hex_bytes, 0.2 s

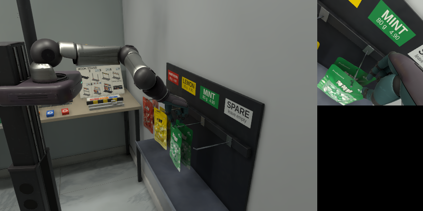R 74 383 819, 11 99 4, 91 -12 39, 8, tips 15 30 124, 15 63 125, 6 44 74, -10 41 66, -21 39 60. Camera 1522, 0 36 93, 100 0 0

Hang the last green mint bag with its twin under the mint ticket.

7FC7F47B57107F2839EAA800800800800800800800800800800800800800800800
